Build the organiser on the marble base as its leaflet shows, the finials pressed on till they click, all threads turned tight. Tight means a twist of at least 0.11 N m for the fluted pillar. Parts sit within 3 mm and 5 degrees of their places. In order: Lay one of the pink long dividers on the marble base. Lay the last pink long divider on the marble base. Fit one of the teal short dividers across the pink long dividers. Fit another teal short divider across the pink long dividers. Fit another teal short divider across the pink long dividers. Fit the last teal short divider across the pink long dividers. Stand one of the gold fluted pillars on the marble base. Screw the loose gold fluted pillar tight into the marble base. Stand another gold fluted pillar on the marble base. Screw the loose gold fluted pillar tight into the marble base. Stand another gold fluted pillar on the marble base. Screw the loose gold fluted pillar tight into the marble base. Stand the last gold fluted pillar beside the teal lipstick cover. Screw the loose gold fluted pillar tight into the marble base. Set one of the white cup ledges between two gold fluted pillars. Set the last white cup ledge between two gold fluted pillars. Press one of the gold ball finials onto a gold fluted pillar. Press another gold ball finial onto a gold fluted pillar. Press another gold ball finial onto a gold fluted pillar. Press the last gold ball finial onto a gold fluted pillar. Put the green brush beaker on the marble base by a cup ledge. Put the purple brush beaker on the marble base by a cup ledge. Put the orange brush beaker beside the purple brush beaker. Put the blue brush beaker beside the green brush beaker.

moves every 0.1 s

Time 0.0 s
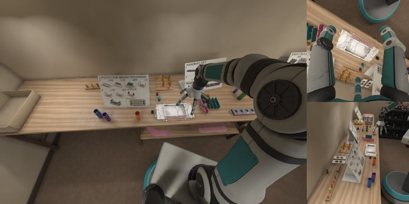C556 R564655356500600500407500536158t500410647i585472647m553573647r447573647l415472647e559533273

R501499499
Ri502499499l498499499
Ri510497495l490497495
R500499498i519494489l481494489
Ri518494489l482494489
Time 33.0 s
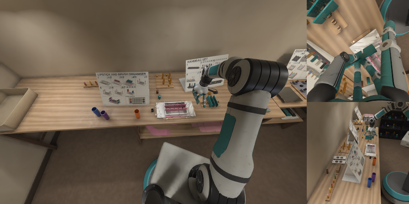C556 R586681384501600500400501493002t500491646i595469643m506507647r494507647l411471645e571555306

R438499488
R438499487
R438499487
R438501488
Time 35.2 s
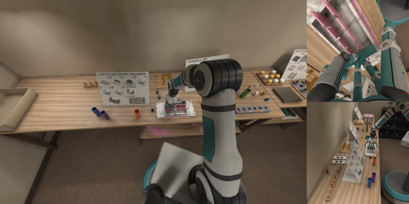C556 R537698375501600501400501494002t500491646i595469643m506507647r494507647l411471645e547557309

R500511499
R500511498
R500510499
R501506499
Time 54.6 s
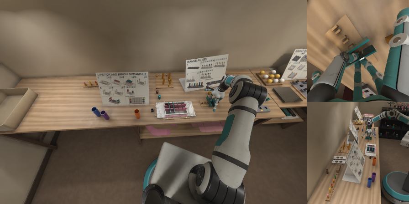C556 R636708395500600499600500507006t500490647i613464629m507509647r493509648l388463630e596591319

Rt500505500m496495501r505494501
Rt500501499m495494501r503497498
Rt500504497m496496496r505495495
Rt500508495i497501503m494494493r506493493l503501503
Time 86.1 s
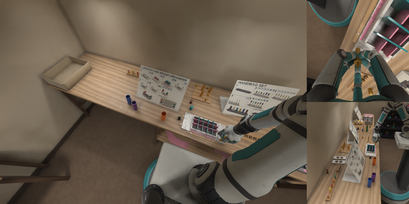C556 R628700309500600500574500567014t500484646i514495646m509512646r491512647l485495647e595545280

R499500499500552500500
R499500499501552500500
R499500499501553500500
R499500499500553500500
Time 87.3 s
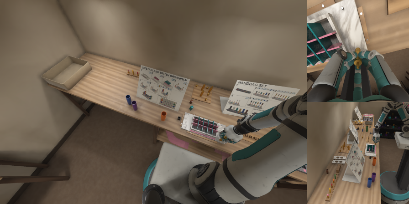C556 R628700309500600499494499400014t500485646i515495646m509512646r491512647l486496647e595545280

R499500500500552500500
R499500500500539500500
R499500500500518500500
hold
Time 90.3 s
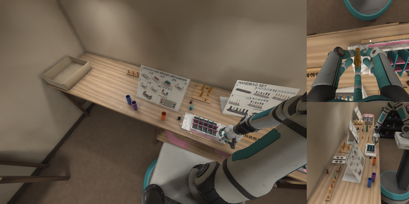C556 R628700309500600500478500598028t500478647i521493647m513518647r487518647l479493647e595545280

R500499499500447500500
R500500499500447500500
R500500499500451500500
R500499499500469500500
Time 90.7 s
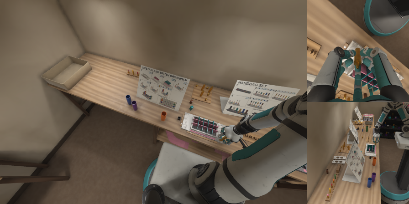C556 R628700309500600499416500555028t500478647i521493647m513518647r487518647l479493647e595546280

hold
hold
R499499499501500500500
hold
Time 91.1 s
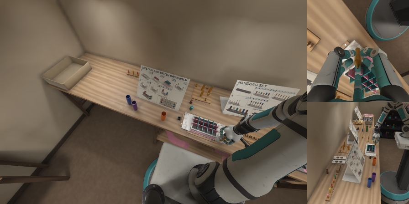C556 R628700309500600500411500546028t500478647i521493647m513518647r487518647l479493647e595545279

hold
R500500499t500502500i498501500m498498500r501498500l502500500
R500501499500501500500t500505500i495502500m496495500r503495500l505501500
Rt500505500i495502500
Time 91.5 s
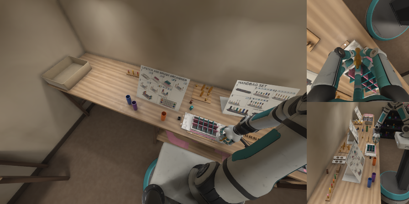C556 R628700309500600500411500547024t500480647i520494647m512516647r488516647l481493647e596546280

R500499499500502500500t500505500i495502500m496495500r504495500l505502500
R500499499500505500500t500501500i494502500m496495500r504495500l505502500
R500499499500511500500i494502499m498496499r504495499l505502499
R499499499500527500500t500505498i495502497m497495496r503495497l504501497
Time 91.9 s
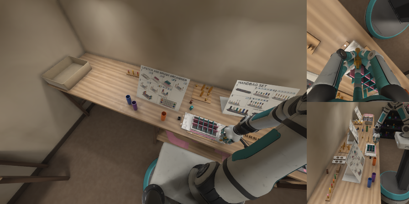C556 R628700309500600500416500554016t500482647i516495648m509513648r491513648l484495648e596545280

R500500499500544500500t500509496i490504493m493491493r506491493l510503494
R500500499500551500500t500513493i485506490m489487490r509487489l516504490
R500499499500553500500r509486490
R499499499500553500500
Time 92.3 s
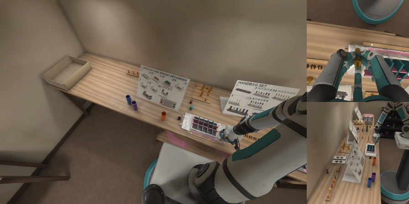C556 R628700309500600500471500596014t500484647i514495647m509512647r492512647l485496646e596546280

R499498499500553500500t500511494l515503491
R499498499500553500500
R499499499500553500500
R499498499500553500500
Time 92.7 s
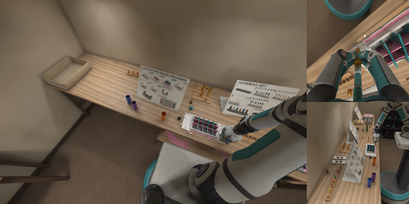C556 R628700309500600500548500588014t500484647i514495646m508512647r491512647l485496646e595546280

R499498499500553500500
R499498499500553500500l516502491
R499498499500553500500
R499498499500553500500
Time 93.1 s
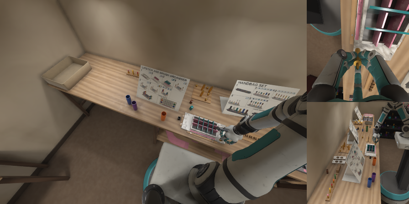C556 R628700309500600500596500527014t500484647i514495646m508512647r491512647l485496646e595546280

R499498499500553500500
R499498499500553500500
R499498499500553500500
R499498499500553500500
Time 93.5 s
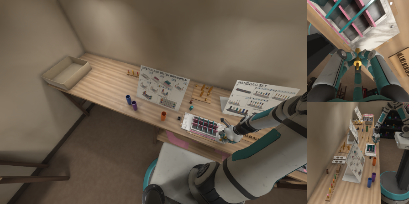C556 R628700309500600500587500450014t500484647i514495646m508512647r491512647l485496646e596546280

R498498500500553500500i486506491r508485490l516501491
R498498500500553500500
R499498500500553500500
R499498500500553500500
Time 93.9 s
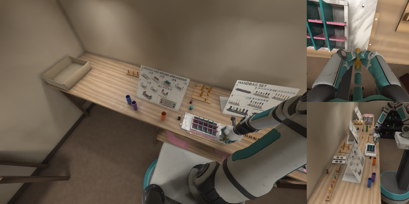C556 R628700309499600500526500403014t500484647i515496646m508512647r491512647l485495646e596546280

R499498500500553500500
R499498500500553499500
R499498500500550499500
R499498500500531500500
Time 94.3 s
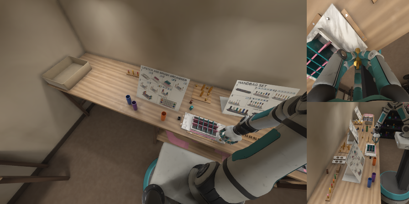C556 R628700309500600500451500413014t500484647i515496646m508512647r491512647l485495646e596546280

R499498500500511500500
hold
hold
Rt500508496i489504494m492491493r506489493l512501494
Rt500503499i496501498m497497498r502496498l504501498
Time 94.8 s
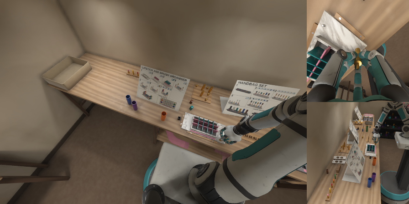C556 R628700309500600499442499419014t500484647i515496647m508512647r491512647l485495646e596546280

R499498500500495500500t500499500i501500500m501500500r500501500l499500500
R499498500500488500500
R500498500501472500500m500500499r499500500
R500499500501456500500t500499499i500499499m500500499r499501499l499500499
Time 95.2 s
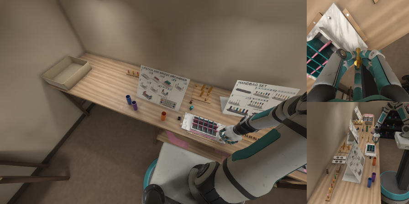C556 R628700309500600500468500405018t500483647i517496647m510514647r490513647l484495646e596546280

R500499500500448500500t500497499i501498499m501502499r498502499l497499500
R500499499500447500500t500495500i504497499m504505499r497505499l495498500
R500499499500447501500t500497500m504504499
R500499499500447501500i503499500
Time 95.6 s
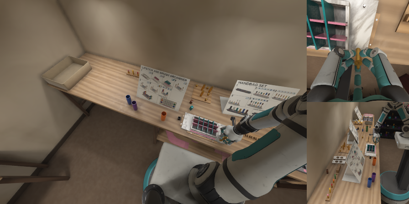C556 R628700309500600499546500411027t500478646i520493646m513518646r487517646l480493646e596546280

R500500499501446500500m501500500
R499500499501446500500
R499499499500447500500r501500500
R500499499500447500500
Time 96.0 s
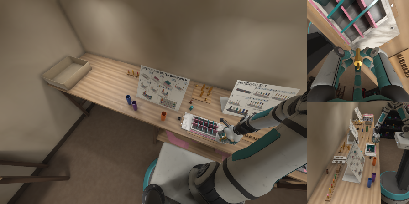C556 R628700309500600500596500471028t500478646i521493646m513518646r487518646l479493646e596546280

R500499499500447500500
R500499499500447500500
R500499499500447501500
R500499499500447501500
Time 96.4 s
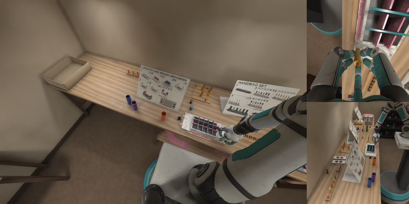C556 R628700309499600499588501548028t500478646i521493646m513518646r487518646l479493646e596546280

R500500499501447500500
R499499499501447500500
R499499499500447500500
R500499499500446500500
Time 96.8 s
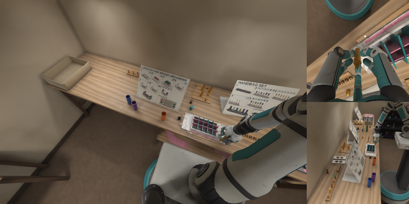C556 R628700309500600500527500596028t500478646i521493646m513518646r487518646l479493646e596546280

R500500499500446500500
R500499499500447500500
R500499499500447500500
R500499499501447500500
